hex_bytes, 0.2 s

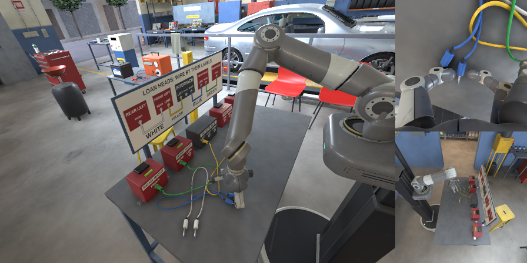R 105 671 458, 4 100 7, -8 -7 99, 24, tips 0 -24 157, 30 125 157, 0 23 160, -30 125 157. Base. Camera 679, -5 58 81, 100 8 0

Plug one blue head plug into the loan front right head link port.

86E8107F8800800800D63800803818800800800800800800800800800800800800
